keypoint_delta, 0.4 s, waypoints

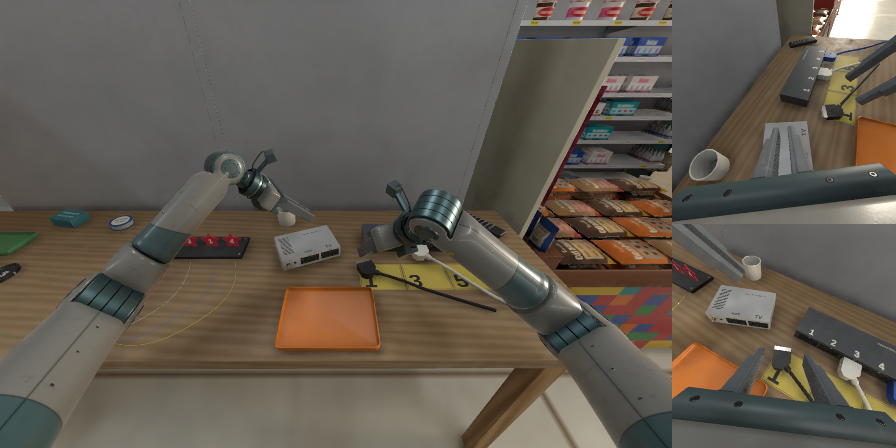R 103 437 517, -24 77 59, 93 0 37, 70. L -83 410 633, 64 70 34, 47 0 -88, 15. Camera 553, 0 57 82, 100 0 0

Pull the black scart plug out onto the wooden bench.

R500499498500500500500500501 L500500500
